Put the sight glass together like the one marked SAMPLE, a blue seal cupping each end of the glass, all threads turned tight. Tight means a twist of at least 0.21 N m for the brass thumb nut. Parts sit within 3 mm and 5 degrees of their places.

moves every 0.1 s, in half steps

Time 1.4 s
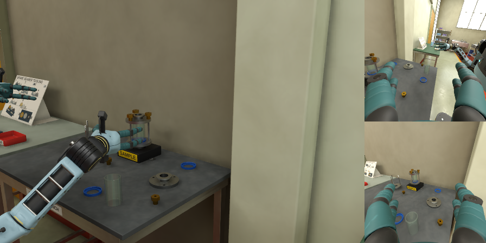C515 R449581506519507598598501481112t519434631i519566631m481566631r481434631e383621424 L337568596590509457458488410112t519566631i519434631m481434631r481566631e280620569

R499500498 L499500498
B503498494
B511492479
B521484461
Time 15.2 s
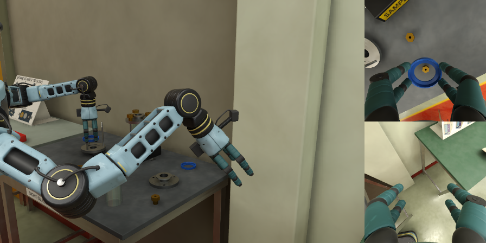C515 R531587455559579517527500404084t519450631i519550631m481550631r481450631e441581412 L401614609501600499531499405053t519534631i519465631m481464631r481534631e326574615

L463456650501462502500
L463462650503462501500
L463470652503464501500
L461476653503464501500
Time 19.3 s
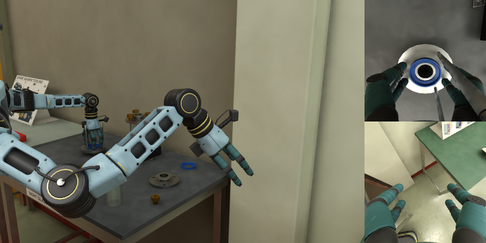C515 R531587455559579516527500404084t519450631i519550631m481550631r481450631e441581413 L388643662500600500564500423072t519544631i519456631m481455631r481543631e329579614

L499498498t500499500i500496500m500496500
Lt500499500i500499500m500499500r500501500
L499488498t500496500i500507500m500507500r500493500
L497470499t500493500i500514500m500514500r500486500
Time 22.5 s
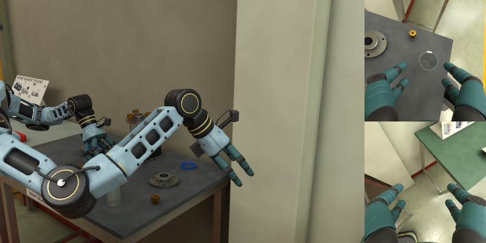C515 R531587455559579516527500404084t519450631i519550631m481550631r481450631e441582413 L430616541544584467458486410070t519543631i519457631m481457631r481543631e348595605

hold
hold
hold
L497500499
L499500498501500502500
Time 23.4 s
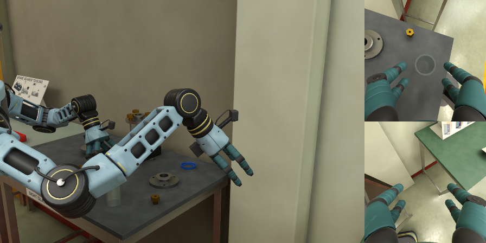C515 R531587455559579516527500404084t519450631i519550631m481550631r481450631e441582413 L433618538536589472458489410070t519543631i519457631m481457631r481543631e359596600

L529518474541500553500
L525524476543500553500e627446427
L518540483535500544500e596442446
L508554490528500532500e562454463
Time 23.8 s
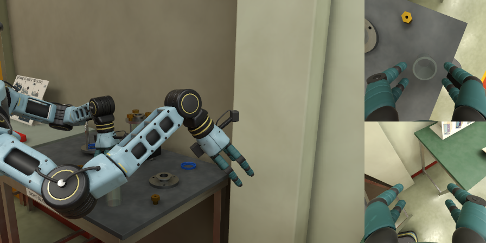C515 R531587455559579516527500404084t519450631i519550631m481550631r481450631e441581412 L437622534508599493460497408070t519543631i519457631m481457631r481543631e379589589

L502562499
L498560501507500508500
L498550501
L497538499
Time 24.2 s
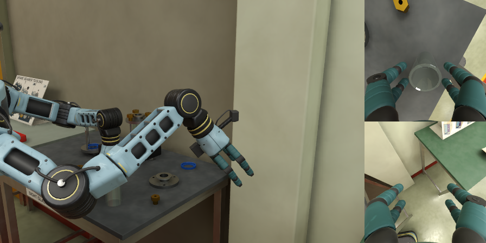C515 R531587455559579516527500404084t519450631i519550631m481550631r481450631e441581412 L437632534500600500460500408070t519543631i519457631m481457631r481543631e383587587

L497522499
hold
hold
L497500502
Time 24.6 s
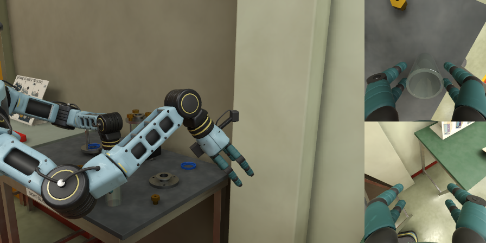C515 R531587455559579517527500404084t519450631i519550631m481550631r481450631e441581412 L437635534500600500460500408070t519543631i519457631m481457631r481543631e382588587

hold
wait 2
Lt500494500i500506500m500506500r500494500
Lt500487500i500512500m500512500r500488500
Li500512500m500512500r500488500
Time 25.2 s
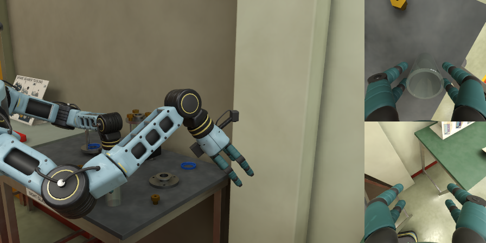C515 R531587455559579517527500404084t519450631i519550631m481550631r481450631e441581412 L437635534500600500460500408060t519537631i519461631m481462631r481539631e382588587

Lt500489500i500512500m500512500r500488500
Lt500498500i500504500m500504500r500496500
Lt500495499i500508498m500509498r500492498
Lt500491498i500514497m500515497r500486497
Lt500490498i500516496m500517496r500484496
L498496501i500514497
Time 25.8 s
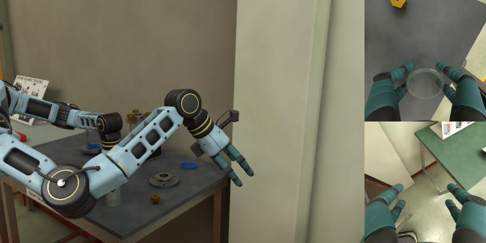C515 R531587455559579516527500404084t519450631i519550631m481550631r481450631e441581412 L437635534500600500460500408042t519529631i519471631m481470631r481530631e382588587

L498478504
L495458512500498500500
L486436539500494500500e492466533
L476424573500488500500e474452558
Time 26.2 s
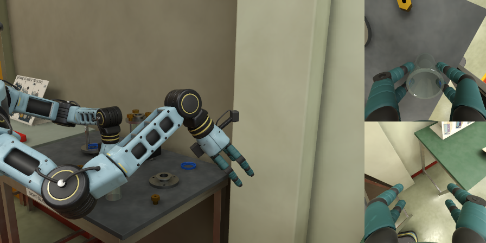C515 R531587455559579517527500404084t519450631i519550631m481550631r481450631e441581412 L437629537500600500462500408042t519529631i519471631m481470631r481530631e382586588

L464418608500478500500e451434582
L455420632500468500500e430434590
L448428647500462500500e413440589
L444432652501458502500e404454578
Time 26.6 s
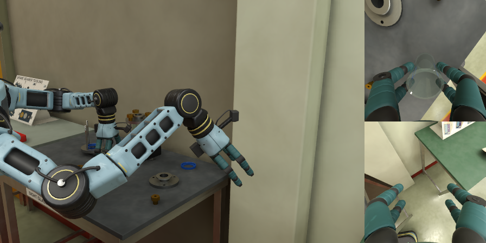C515 R531587455559579517527500404084t519450631i519550631m481550631r481450631e441581412 L430617557501600500477500403042t519529631i519471631m481470631r481530631e372576602

L443438655501456502500
L441440656501456502500
L440446657501456502500
L438448658501456502500
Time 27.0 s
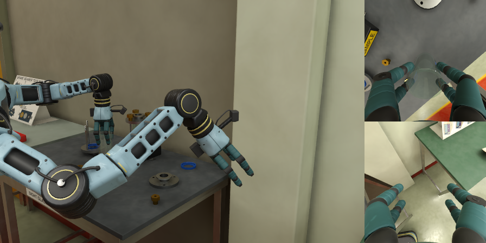C515 R531587455559579517527500404084t519450631i519550631m481550631r481450631e441582412 L421607582501600499501499400042t519529631i519471631m481470631r481530631e355571612

L436450659501456502500
L436452659501456502500
L434454660501456502500
L433456658501456502500
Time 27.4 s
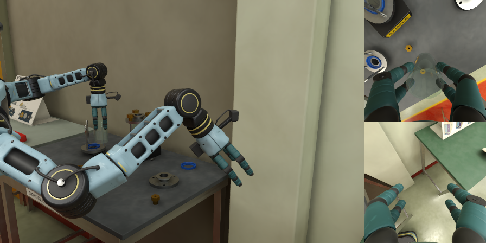C515 R531587455559579517527500404084t519450631i519550631m481550631r481450631e441582412 L411600607500600499525499403042t519529631i519471631m481470631r481530631e339566616

L433456658503456501500
L433460658503456501500
L432462659503456501500
L429466658503458501500
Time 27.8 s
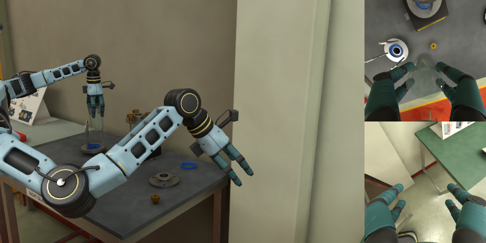C515 R531587455559579516527500404084t519450631i519550631m481550631r481450631e441582412 L401594632500600499547499412042t519529631i519471631m481470631r481530631e330562617

L427470660503460501500
L429476654503466501500
L437488633503474501500
L448502605503484501500
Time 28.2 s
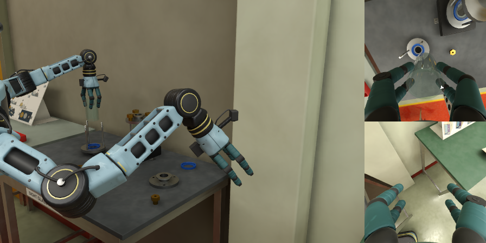C515 R531587456559579516527500404084t519450631i519550631m481550631r481450631e441582412 L391591656500600499562499422042t519529631i519471631m481470631r481530631e329561617

L467506566
L480504533
hold
hold
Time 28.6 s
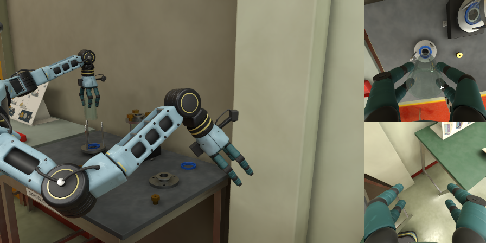C515 R531587456559579516527500404084t519450631i519550631m481550631r481450631e441582412 L388592662500600500564500423042t519529631i519471631m481470631r481530631e330560617

hold
hold
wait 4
L500514496
L500534496
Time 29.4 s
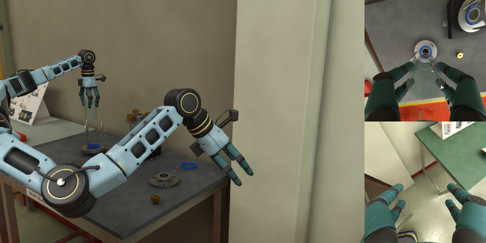C515 R531587456559579516527500404084t519450631i519550631m481550631r481450631e441582412 L388592662500600500564500423042t519529631i519471631m481470631r481530631e330560617

L500566496
L498588497
L498606497
L498612497
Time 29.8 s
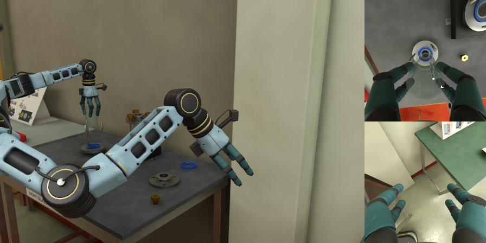C515 R531587456559579516527500404084t519450631i519550631m481550631r481450631e441582412 L388605662500600500564500423042t519529631i519471631m481470631r481530631e327563616

L498606497
L498590497
L498570497
L498552497
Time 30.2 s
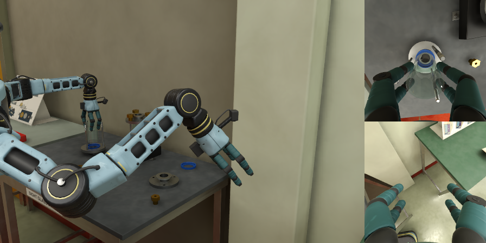C515 R531587456559579516527500404084t519450631i519550631m481550631r481450631e441582412 L388621662500600500564500423042t519529631i519471631m481470631r481530631e326566616

L498536497
L498524497
L498516497
L498512497
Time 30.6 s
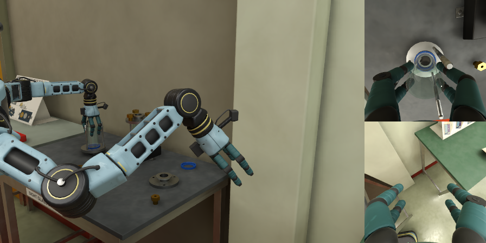C515 R531587456559579516527500404084t519450631i519550631m481550631r481450631e441582412 L388627662500600500564500423042t519529631i519471631m481470631r481530631e326567616

hold
hold
hold
hold
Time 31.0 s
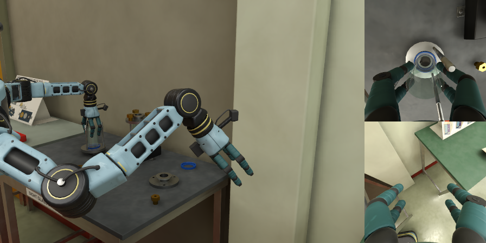C515 R531587456559579516527500404084t519450631i519550631m481550631r481450631e441582412 L388628662500600500564500423042t519529631i519471631m481470631r481530631e326568616

R490518480498490501500 L499498498t499493499i501510498m501512498r501489498
R480542463499478503500 Lt500498499i500504499m500504499r500496499
R470568438499458505500 Lt500501500i500499500m500499500r500501500
R463586422499444505500 L498494497t500503500i500497500m500497500r500503500
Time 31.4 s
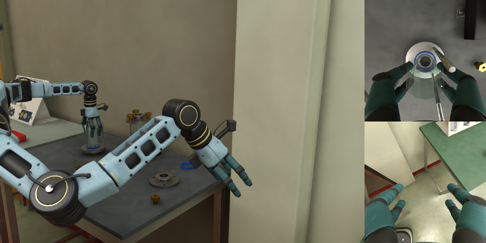C515 R528594450555580523540499408084t519450631i519550631m481550631r481450631e437583407 L388628662500600500564500423045t519530631i519469631m481468631r481532631e326568616

R458594413499434503500 L498476497t500505500i500495500m500495500r500505500
R458594413501432502500e440512438 L498454497t500518500i500483500m500483500r500517500
R462580425502444499500 L499418498i500483500m500485500r500515500
R471564440502462499500 L501392495t500511500i500488500m500489500r500511500
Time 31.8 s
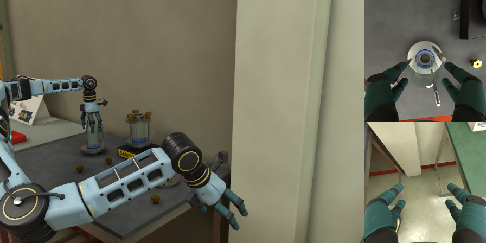C515 R522608438543581541569500428084t519450631i519550631m481550631r481450631e428585396 L388620662500600501564500423075t519546631i519455631m481455631r481545631e326566616

R480540463502480499500 L513382471496506498500i500496500m500496500r500504500
L527390440492514495500m500499500
L544416402485530486500
L555444374480546477500e487486501
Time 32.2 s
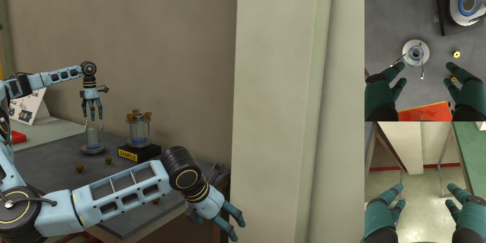C515 R520612434541580544573500432084t519450631i519550631m481550631r481450631e425585393 L393603652505600496556494417078t519547631i519453631m481453631r481547631e326563616

L563466356474558469500
L565478347473564462500
L565486343473566458500
L565490343475566454500
